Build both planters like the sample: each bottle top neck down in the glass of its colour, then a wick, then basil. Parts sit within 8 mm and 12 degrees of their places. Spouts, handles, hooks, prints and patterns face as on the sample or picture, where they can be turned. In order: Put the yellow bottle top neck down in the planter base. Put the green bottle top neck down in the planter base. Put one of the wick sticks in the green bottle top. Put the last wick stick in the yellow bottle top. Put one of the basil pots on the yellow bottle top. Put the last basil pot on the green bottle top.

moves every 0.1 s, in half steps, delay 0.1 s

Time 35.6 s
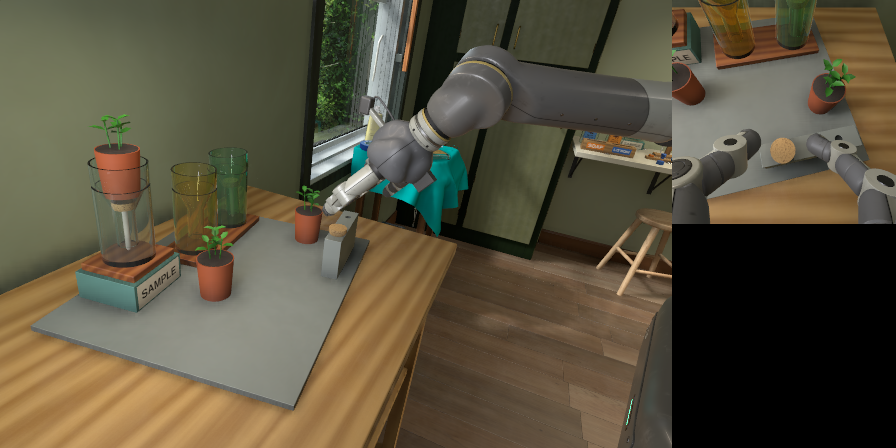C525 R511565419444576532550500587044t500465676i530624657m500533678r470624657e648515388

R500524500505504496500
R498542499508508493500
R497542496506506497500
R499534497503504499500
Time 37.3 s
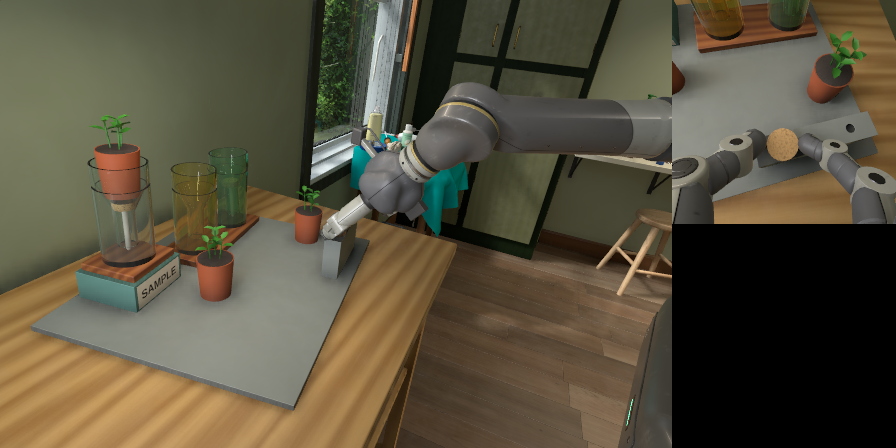C525 R511576419448577538554495584030t500470676i530621660m500524677r470621660e645517390

Ri500494504r500492506
Ri500494504r500494505
Ri500494504r500493505
Ri500495504r500495503
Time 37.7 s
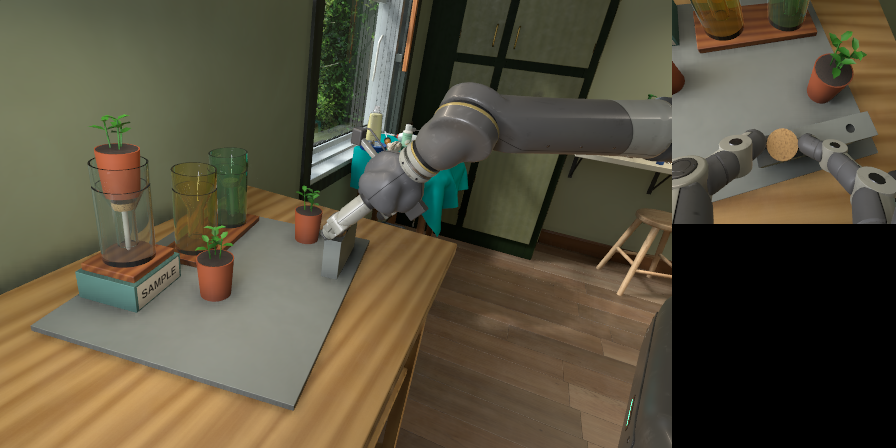C525 R511576419448577538554495584030t500470676i530613666m500524677r470613667e645517390

Ri500496503
Rr500498501
hold
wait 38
R500490500
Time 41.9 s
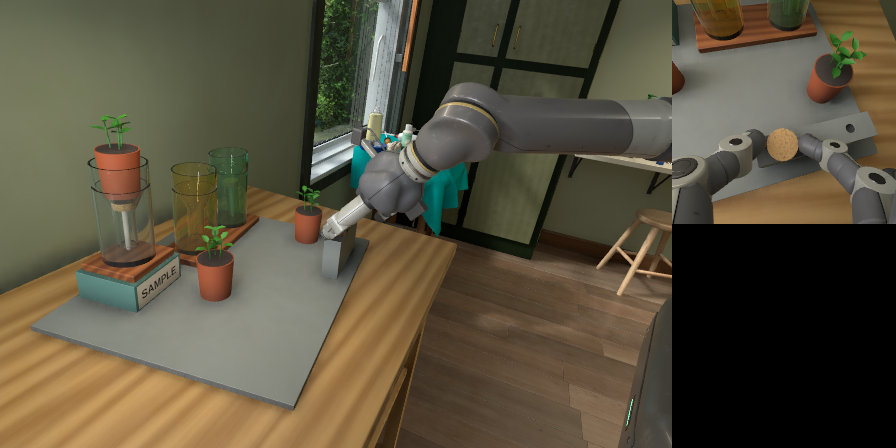C525 R511576419448577538554495584030t500470676i530609669m500524677r470609669e645517390

R500476500
R500454500t500504499m500498499
R500428500t500503500
R496408500t500501501i500515488m500499501r500516488e495452497
